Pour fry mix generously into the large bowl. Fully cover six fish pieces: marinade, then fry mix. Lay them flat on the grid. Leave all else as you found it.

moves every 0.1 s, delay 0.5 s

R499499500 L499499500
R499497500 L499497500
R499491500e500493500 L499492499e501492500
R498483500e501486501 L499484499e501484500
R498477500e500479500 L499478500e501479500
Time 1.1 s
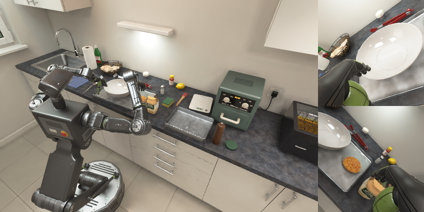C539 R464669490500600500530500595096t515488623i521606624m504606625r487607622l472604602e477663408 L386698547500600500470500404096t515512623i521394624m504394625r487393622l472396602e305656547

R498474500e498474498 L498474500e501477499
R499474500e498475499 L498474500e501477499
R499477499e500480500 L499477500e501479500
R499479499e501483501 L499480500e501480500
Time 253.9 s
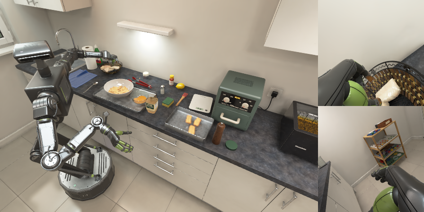C539 R459699415589542514516500401096t515488623i521606624m504606626r487607621l473601604e365694377 L384707688487593535462528412026t515481625i515425626m506457574r490460566l479461560e308656627

L501518502
L500515500
L499512499500500499500
L497508496497500499500
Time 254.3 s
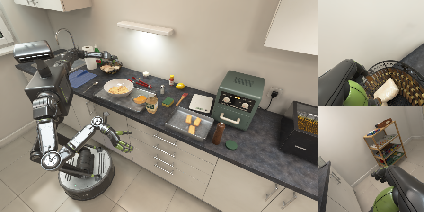C539 R459699415589542514516500401096t515488623i521606624m504606626r487607621l473601604e365694377 L384710689487593535462528412026t515481625i515425626m506457574r490460566l479461560e308656627

L496504493494501500500
L496503494489501502500
L497502495486501503500
L498502497490501502500
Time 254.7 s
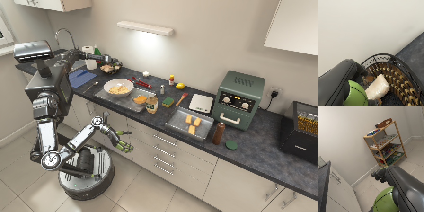C539 R459699415589543514516500401096t515488623i521606624m504606626r487607621l473601604e365694377 L384718690487593535462528412026t515481625i515425626m506457574r490460566l479461560e311658627

L499501499
hold
hold
hold
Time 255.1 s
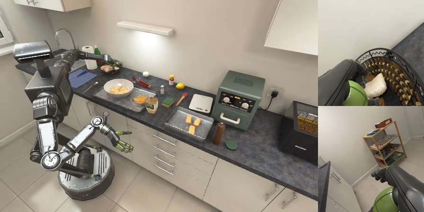C539 R459699415589542514516500401096t515488623i521606624m504606626r487607621l473601604e365694377 L383721687486596524461516409026t515481624i515425626m506457574r490460566l479461560e310657627

Lt500496500i500504500
Lt500488500i500512500
Li500512500
L499499499t500497499i501505499
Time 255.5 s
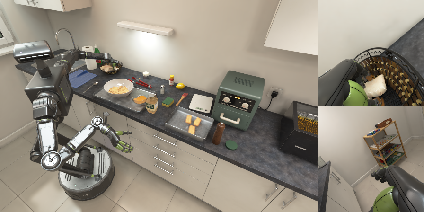C539 R459699415589542514516500401096t515488623i521606624m504606626r487607621l473601604e365694377 L383721686485597518460511409026t515481624i515425626m506457574r490460566l479461560e311657627

Lt500491498i501511497m500500498r500500498l500500498
Lt501486497i502516496m500500497r500500497
Lt501485497l501500497
L499499499i502514497m500500497r500500497
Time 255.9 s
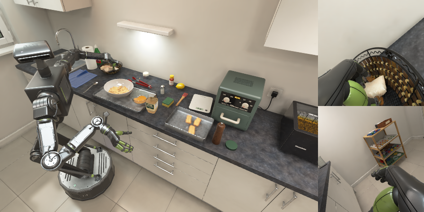C539 R459699415589543514516500401096t515488623i521606624m504606626r487607621l473601604e365694377 L383721687485597518460511409018t515476625i515429626m506457574r490460566l479461560e311657627

Lm500500497r500500497l501499497
Lm500500497
Lm500500497r500500497l500500498
Lt501489497i501513497m500500497l500500498
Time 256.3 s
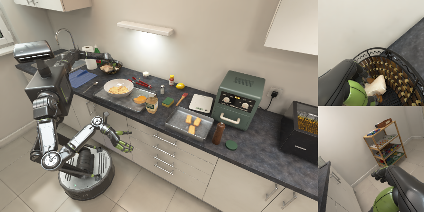C539 R459699415589543514516500401096t515488623i521606624m504606626r487607621l473601604e365694377 L383721686485597518460511409011t515471624i515433625m506457572r490460564l478461558e311657627

Lm500500497r500499497l500500498
L499494499m500500497l500499498
L499487499t501489497i502513496m500500497r500499498l500499498
L498477500499500500500m500499498r499499498
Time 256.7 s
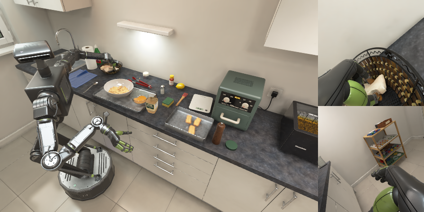C539 R459699415589543514516500401096t515488623i521606624m504606626r487607621l473601604e365694377 L383721686485597518460511409009t515470624i516434625m507457569r490460561l479460555e311657627

L498468500497500501500l500499499
L499461499496500501500t501488497m500499499r499499499
L500457499496500502500r500498499
L500459499496500502500
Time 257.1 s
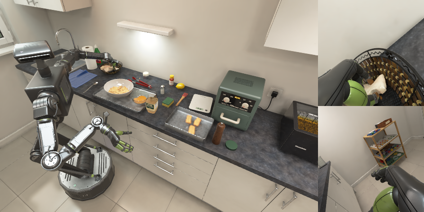C539 R459699415589543514516500401096t515488623i521606624m504606626r487607621l473601604e365694377 L383720686485597518460510409008t515469624i515435626m507456565r490459558l479460552e311657627

L500466499496500502500
L499478500497500501500
L500491499
Li502512497
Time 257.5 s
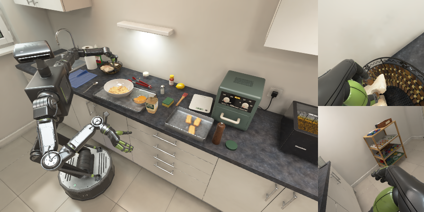C539 R459699415589543514516500401096t515488623i521606624m504606626r487607621l473601604e365694377 L383706687483598513460506408008t516469624i515436625m507455563r490458556l478458551e310656627

hold
hold
hold
Lt500490497i502511497
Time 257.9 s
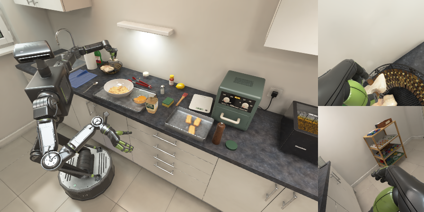C539 R459699415589543514516500401096t515488623i521606624m504606626r487607621l473601604e365694377 L383694687481598508460500408007t516468624i515436625m507455563r490457556l478458551e313654627

Lt500491498i501510497
L499498498t500492498i501509497
L498498487500508500500
L495498471501519500500t500492498i501508498
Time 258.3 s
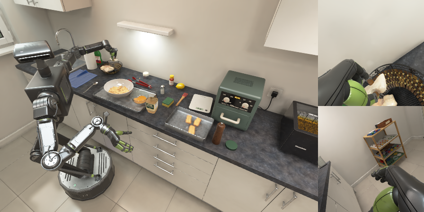C539 R459699415589543514516500401096t515488623i521606624m504606626r487607621l473601604e365694377 L383694687481598508460500408007t516468624i515437625m507455563r490457556l478458551e313654627

L493497458501527500500i501509498m500500501r500500501
L492497451500532500500t500491498
L492498449500535500500t500492498
L493498449500535500500i501509498
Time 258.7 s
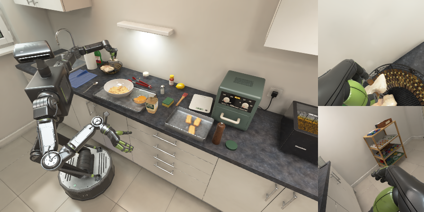C539 R459699415589543514516500401096t515488623i521606624m504606626r487607621l473601604e365694377 L383694686481598508460500408008t516469624i515436625m507455563r490457556l478458551e313654627

L493498449500535500500t500494498i501507498m500500501r500501501l501500501
L493498448500535500500t500495499i501506499m500500502l501501502e473504489
L493498449500535500500t500496499i501506499m500501503r500501502e478505489
L493498450499535500500m500501504r500501503l500501502e481505490
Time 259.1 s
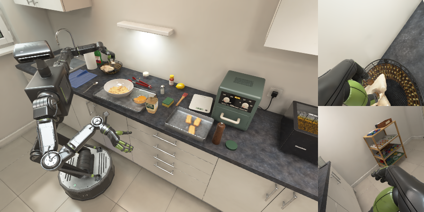C539 R459699415589542514516500401096t515488623i521606624m504606626r487607621l473601604e365694377 L380694668486598516424500434008t516469624i515436626m507455563r490457556l478458551e297654625

L494498454499532500500i501506498l500501502e487504493
L495498461499527500500t500496499m500500503r500501503l500501502e491505495
L497499476499517500500l501501502e496503498
L499499491t500494499i501507499m500500502
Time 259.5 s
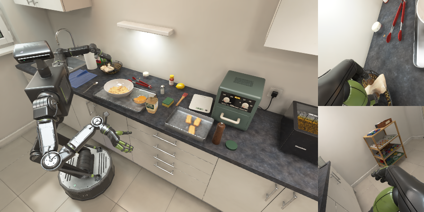C539 R459699415589543514516500401096t515488623i521606624m504606626r487607621l473601604e365695377 L377694646496598522402500482010t516470625i515435626m507456564r490458558l479459552e283655620

Lt500489498i501511498m499500500
Lt501486496i502514496m500499498r500499498l500499498
Lt500489497i501512497m500500497r500500497
Lt500492498i501509498m500500497
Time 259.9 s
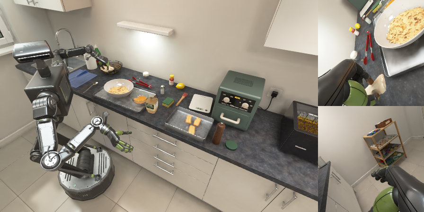C539 R459699415589542514516500401096t515488623i521606624m504606626r487607621l473601604e365694377 L375693628505598521403500525010t516471625i515435626m507457568r490459561l478460555e277657617

Lt500494499i501507499m500500498r500499498l500499498
L501500500t500495499i501506498r500499500l500499500
Lt500495499i501506498m500500502r500500501l500500501
L500499500m500500503r500501502l501501502
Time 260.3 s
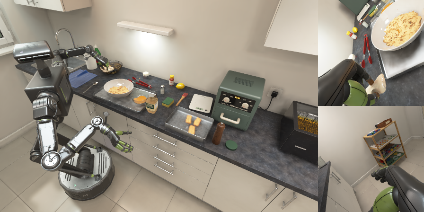C539 R459699415589542514516500401096t515488623i521606624m504606626r487607621l473601604e365694377 L375693627506598520404500527007t516468624i515437626m507456568r490459561l479460555e277657617

Lt500495499i501506499m500500504r500501503l501501502
Li501506499l500501502
Lm500500503r500500503l500500502
Lt500495499i501506499l500500502 B501498500
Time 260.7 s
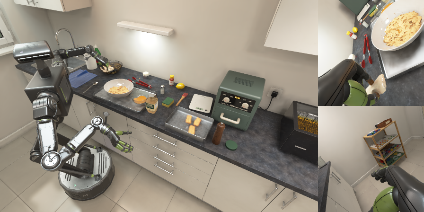C539 R459699415589542514516500401096t515488623i521606624m504606626r487607621l473601604e365694377 L375693627506598520404500527009t516470625i515436626m507456566r490458558l478459553e277657617

B505493500
Lm499500501 B510485500
Lm499500501r500501501l500500501 B515478500
B519471500
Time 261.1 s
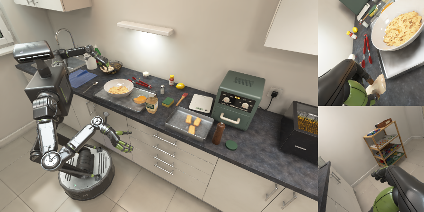C539 R459699415589542514516500401096t515488623i521606624m504606626r487607621l473601604e365694377 L375694627506598520404500527010t515470625i515435626m507456570r490459562l479460556e277657617

Lm500500501 B523465499
Lt500495499 B527459499
B530455499
B533451500
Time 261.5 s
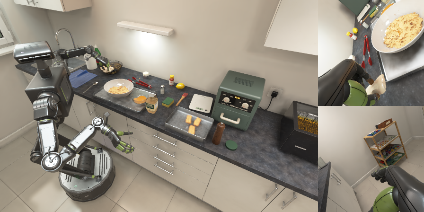C539 R462698412590542514516500401096t515488623i521606624m504606626r487607621l473601604e367694374 L378694624506598519404500527010t515471625i515434627m506456571r490459564l479460557e279657614

B535448500
B537445499
B538443499
B538442499
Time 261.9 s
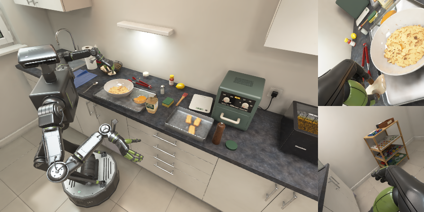C539 R474699399590542514515500401096t515488623i521606624m504606626r487607621l473601604e380694361 L391693611506598520404500528010t515471625i515434627m506457572r491460564l478460558e293657602

B538443499
B537445499
B535447500
B533450500
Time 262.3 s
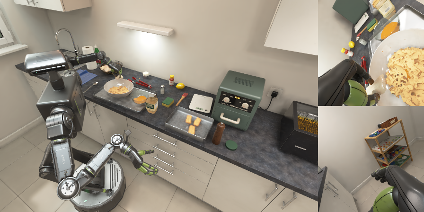C539 R497699377590542514515500401096t515488623i521606624m504606626r487607621l473601604e399694342 L414694590506598520404500528011t515471625i515434627m506457572r491460564l478460558e313657583

B531453499
B528458499
B524464500
B520470500
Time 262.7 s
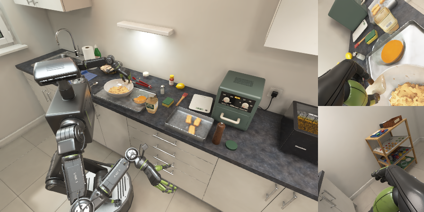C539 R518699355589543514515500401096t515488623i521606624m504606626r487607621l473601604e421694320 L436693568506598520404500528011t515471625i515434627m506457572r491460564l478460558e335657561

B516476500
B512483500
B507490500
hold
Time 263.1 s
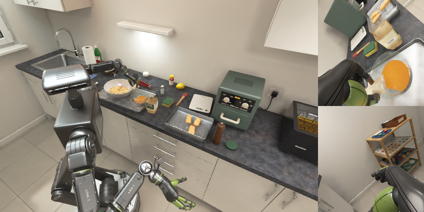C539 R536699338589543513515500401096t515488623i521606624m504606626r487607621l473601604e439694303 L453693551506598520404500528011t515471625i515434627m506457572r491460564l478460558e353657544

hold
B500500500
hold
hold
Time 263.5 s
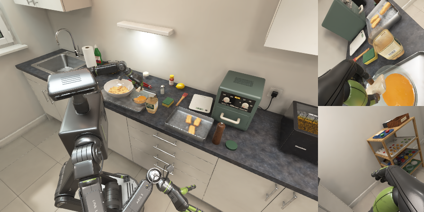C539 R544699330589543514515500401096t515488623i521606624m504606626r487607621l473601604e448694293 L461693542506598520404500528011t515471625i515434627m506457572r491460564l478460558e362657534

L499510495
L497524493
L497535495
L498541498
